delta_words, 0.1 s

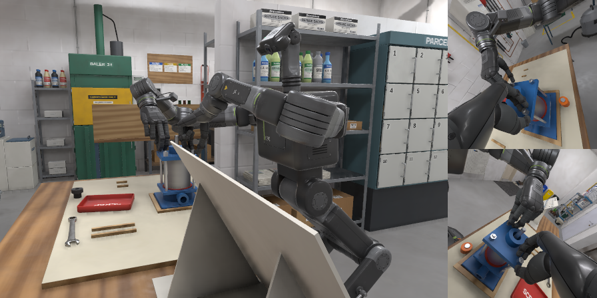R -203 159 1010, 5 99 -9, 49 -10 -87, 16, tips 14 31 124, 24 62 126, 7 63 125, -10 40 61, -21 39 55. L -90 158 955, -8 100 5, 82 10 -57, 15, tips 15 -32 125, 24 -62 126, 6 -62 125, -10 -40 64, -21 -39 59. Base. Camera 343, 0 16 99, 100 -1 0

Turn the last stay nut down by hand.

R left 1 near 1 ccw 28 close 9t501505500i500494500m500495500r499501505l500500504 L away 1 ccw 27 close 10t500494500i500506500m500505500r500500503l501500500 B500500500
